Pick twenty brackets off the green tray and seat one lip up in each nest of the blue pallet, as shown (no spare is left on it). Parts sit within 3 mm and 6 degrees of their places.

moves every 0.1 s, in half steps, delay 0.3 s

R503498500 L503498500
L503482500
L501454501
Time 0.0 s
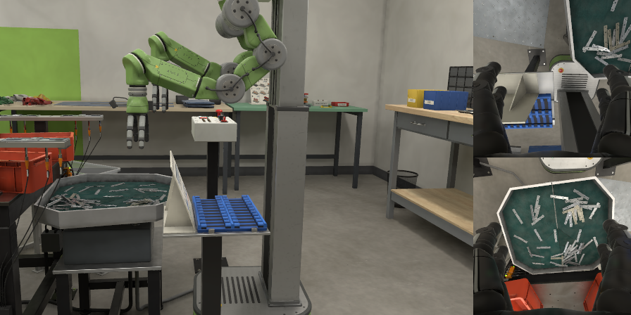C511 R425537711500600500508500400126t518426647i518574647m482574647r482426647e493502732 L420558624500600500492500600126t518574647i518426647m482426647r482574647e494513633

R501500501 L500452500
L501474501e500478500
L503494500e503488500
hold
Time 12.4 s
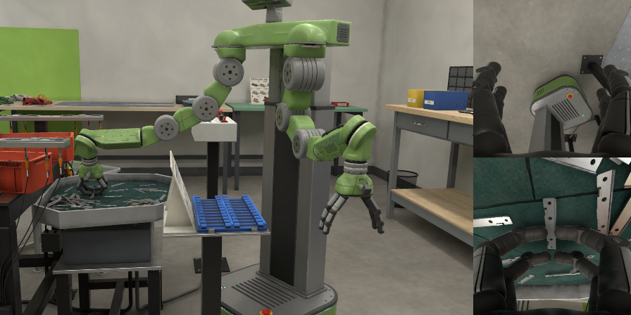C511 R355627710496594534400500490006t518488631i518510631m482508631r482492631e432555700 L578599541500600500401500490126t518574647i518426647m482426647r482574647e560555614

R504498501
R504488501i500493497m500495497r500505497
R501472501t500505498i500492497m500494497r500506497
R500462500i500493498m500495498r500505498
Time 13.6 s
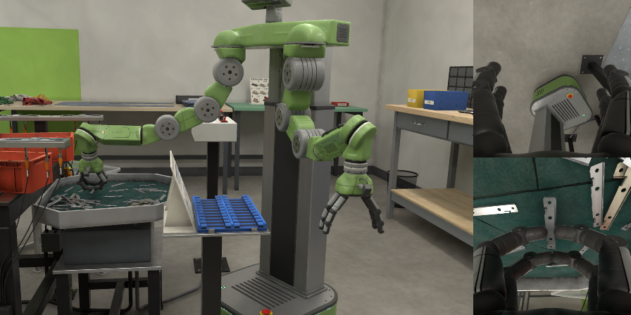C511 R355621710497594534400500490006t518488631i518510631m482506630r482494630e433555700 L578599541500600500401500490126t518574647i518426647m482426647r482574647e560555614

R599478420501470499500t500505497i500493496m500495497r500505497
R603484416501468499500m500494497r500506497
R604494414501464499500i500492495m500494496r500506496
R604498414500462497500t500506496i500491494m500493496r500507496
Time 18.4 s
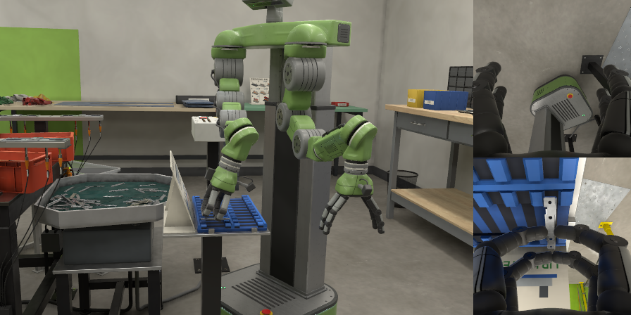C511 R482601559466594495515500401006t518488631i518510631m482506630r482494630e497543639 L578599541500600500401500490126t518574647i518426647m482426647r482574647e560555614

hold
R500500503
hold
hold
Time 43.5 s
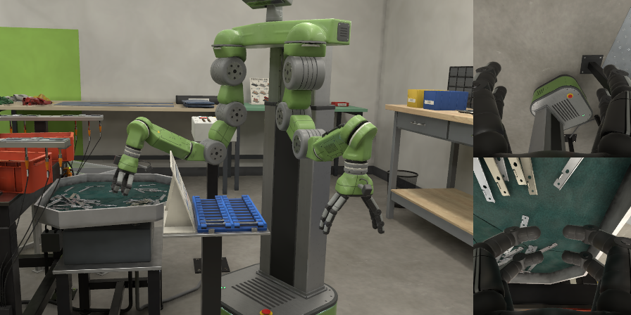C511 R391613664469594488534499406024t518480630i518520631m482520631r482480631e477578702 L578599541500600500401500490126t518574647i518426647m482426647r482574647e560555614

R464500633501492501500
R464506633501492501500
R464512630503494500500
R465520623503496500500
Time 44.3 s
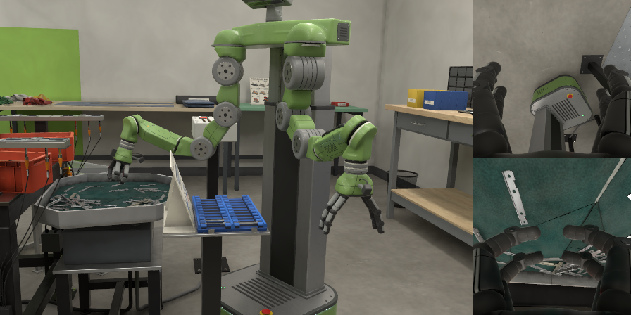C511 R374617720470594484545499411024t518480630i518520631m482520631r482480631e466576715 L578599541500600500401500490126t518574647i518426647m482426647r482574647e560555614

hold
Re501472499
hold
hold
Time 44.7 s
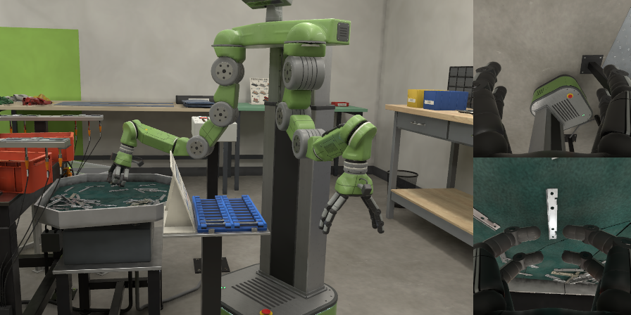C511 R372622726470594484546500411024t518480630i518520631m482520631r482480631e465576717 L578599541500600500401500490126t518574647i518426647m482426647r482574647e560555614

hold
R501514501t500505500i500494499m500495500r500505500
R500530503
R500530503t500505500m500495500r500505500
R500518500t500503500i500495500m500495500r500505500
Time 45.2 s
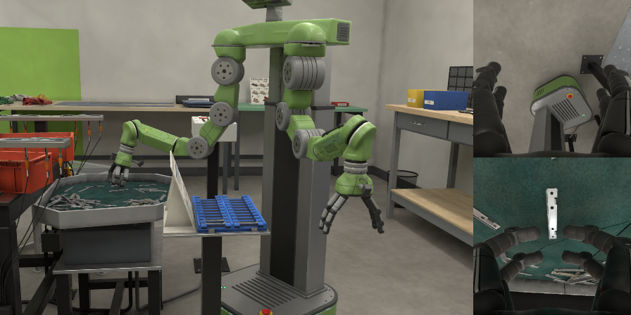C511 R372622726470594485546500411024t518480630i518520631m482520631r482480631e465576717 L578599541500600500401500490126t518574647i518426647m482426647r482574647e560555614

Rt500502500i500495500m500495500r500505500
R503504500t500502501m500495500r500505500
Rt500503501i500496501m500495500r500505500
Rt500503501i500496501m500495500r500505500
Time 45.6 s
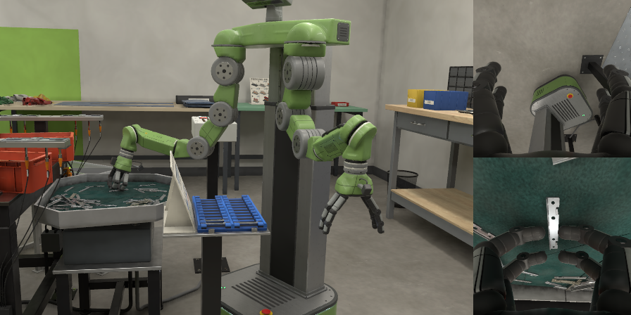C511 R372627726470594485546500411011t518486630i518513630m482514631r482487631e465576716 L578599541500600500401500490126t518574647i518426647m482426647r482574647e560555614

Rt500501501i500500501m500495500r500505500
Rt500500499i500499499m500499499r500501499
Rt500502498i500495497m500497497r500503497
R501504501t500503498i500494497m500496497r500504497
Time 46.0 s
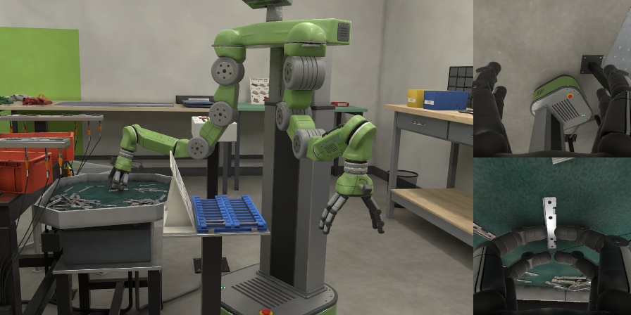C511 R372627726469594485546501411007t518488631i518511631m482509631r482492631e465576716 L578599541500600500401500490126t518574647i518426647m482426647r482574647e560555614

R501496501
R501488501t500504499i500493498m500495498r500505498
R501472501t500505498i500492496m500494497r500505497
R503462500t500503498i500494497m500497498r500503498
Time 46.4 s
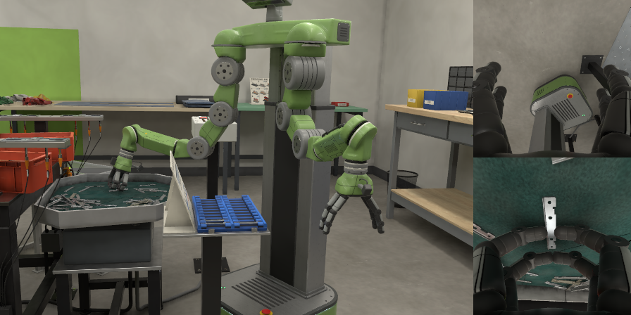C511 R372627726470594485546500411007t518488630i518510630m482507630r482494629e465576716 L578599541500600500401500490126t518574647i518426647m482426647r482574647e560555614

R503472500t500503499i500495497m500498499r500502499
hold
hold
hold
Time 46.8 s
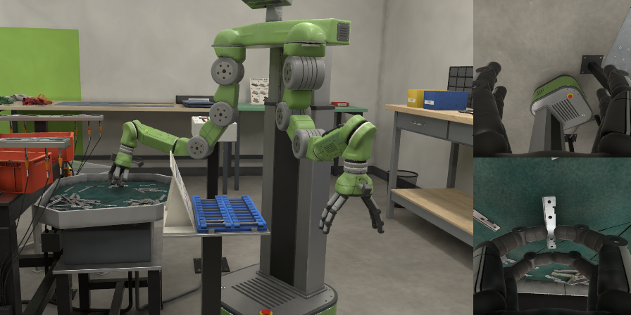C511 R372621726469594485546501411006t518488631i518510631m482506630r482494629e465576717 L578599541500600500401500490126t518574647i518426647m482426647r482574647e560555614

R504482484
R511468461500502500500
R523464428500504500500
R532468398499504499500t500503498m500497499r500503499
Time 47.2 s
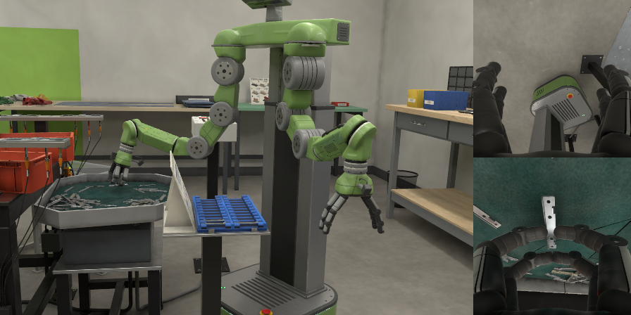C511 R372621726470594485546500411006t518488631i518510631m482506630r482494630e465576717 L578599541500600500401500490126t518574647i518426647m482426647r482574647e560555614

R535476380499506499500t500504498i500494497m500496498r500504498
R536486373500506500500t500504497i500493496m500495497
R536494370499508501500t500505497i500492496r500505497
R538496371497508500500i500492495m500494496r500506496
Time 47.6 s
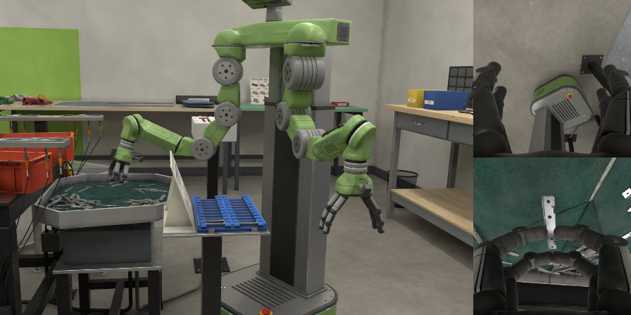C511 R377614709469594486543500410006t518488631i518510631m482507630r482494630e469576712 L578599541500600500401500490126t518574647i518426647m482426647r482574647e560555614

R541498371497508500500t500506496i500491495m500493496r500507496
R543500371499508499500
R552500376499508499500
R561498382497508500500
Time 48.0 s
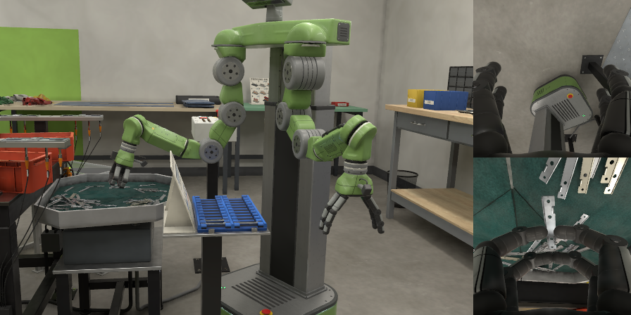C511 R384612682468594488537501407006t518488631i518510631m482506629r482494629e475578706 L578599541500600500401500490126t518574647i518426647m482426647r482574647e560555614

R572498387497508500500
R582496396497510500500
R593480414499510499500
R602460434499508499500
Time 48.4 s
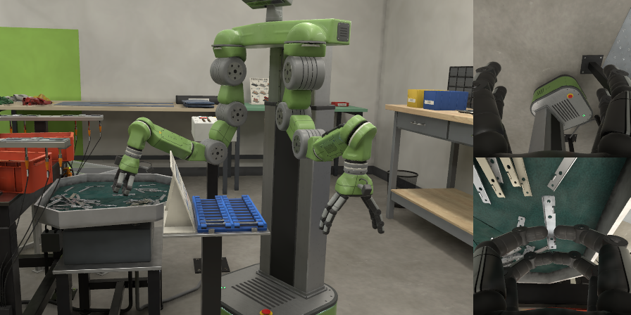C511 R396612656467594490531501405006t518488631i518510631m482506629r482494629e478578701 L578599541500600500401500490126t518574647i518426647m482426647r482574647e560555614

R613446460499508499500
R620446483499508499500
R624460498499508499500
R629476505500508497500
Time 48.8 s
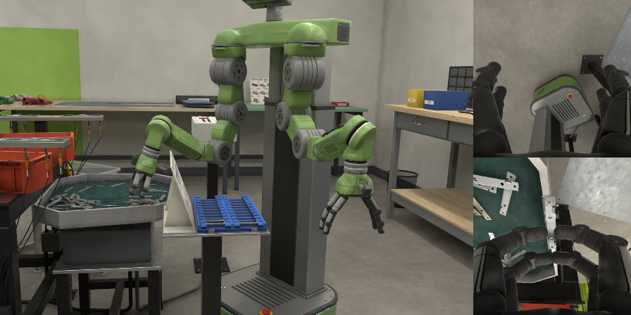C511 R416607638466594492524501403006t518488631i518510631m482506629r482494629e482578698 L578599541500600500401500490126t518574647i518426647m482426647r482574647e560555614

R632486508500508497500
R633492506500506497500
R630492495500506497500
R624490476500506497500
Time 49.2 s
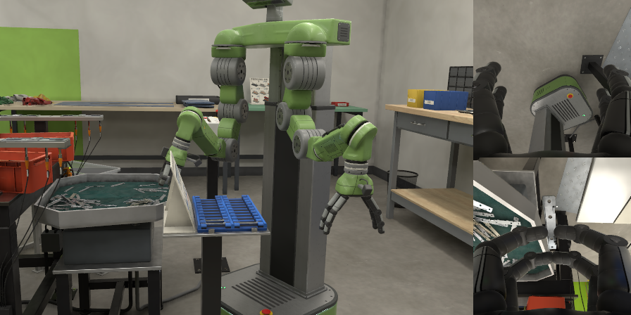C511 R443599637465594494518500402006t518488631i518510631m482506629r482494629e489577704 L578599541500600500401500490126t518574647i518426647m482426647r482574647e560555614

R604494438
R584498406503502497500
R568500389
R561498382500500497500
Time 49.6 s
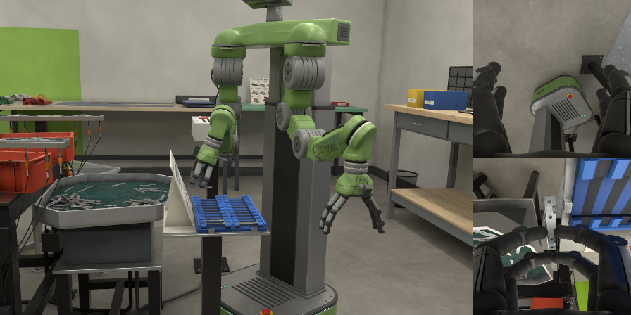C511 R471597632465593495514500401006t518488631i518510631m482506629r482494629e492573704 L578599541500600500401500490126t518574647i518426647m482426647r482574647e560555614

R561498379
R561496379
R559496380
R559496383
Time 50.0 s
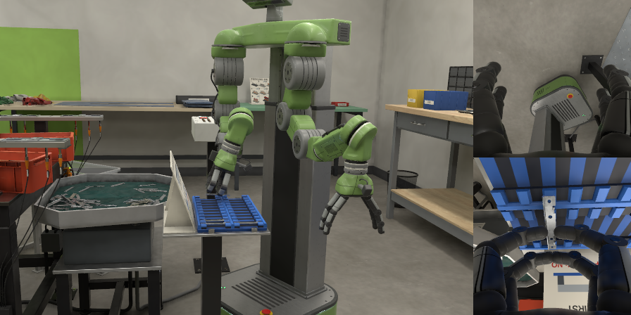C511 R483598610465594497512501401006t518488631i518510631m482506629r482494629e495569686 L578600541500600500401500490126t518574647i518426647m482426647r482574647e560555614

R557498386
R551502395
R539512419
R526524448t500505497i500490494
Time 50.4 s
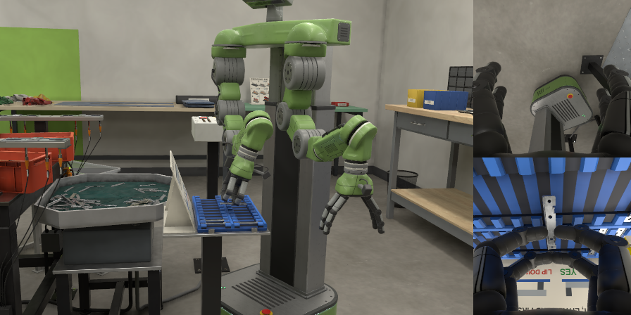C511 R496598585465594498512502401006t518488631i518510631m482506629r482494629e502563662 L578599541500600500401500490126t518574647i518426647m482426647r482574647e560555614

R510526474
R502522489
hold
R499504501t500504498i500493495m500496498r500504498
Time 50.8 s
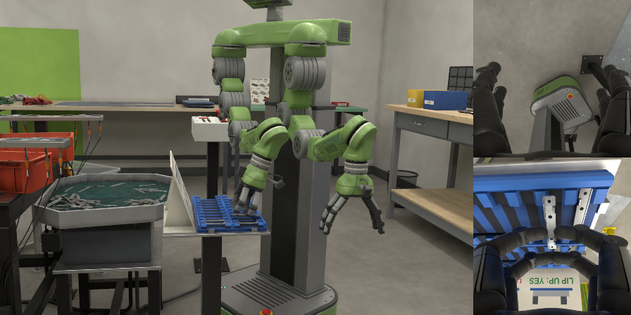C511 R504602570465594497512502401006t518488631i518510631m482506629r482494629e507553647 L578600541500600500401500490126t518574647i518426647m482426647r482574647e560555614

Rt500502499i500495497m500498499r500502499
R499500501499500499500
hold
hold
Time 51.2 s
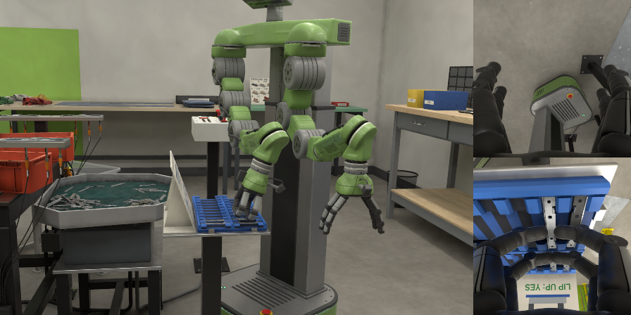C511 R504604569466594496513500401006t518488631i518510631m482506629r482494629e507552646 L578599541500600500401500490126t518574647i518426647m482426647r482574647e560555614

hold
hold
R499498504
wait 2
R499498501
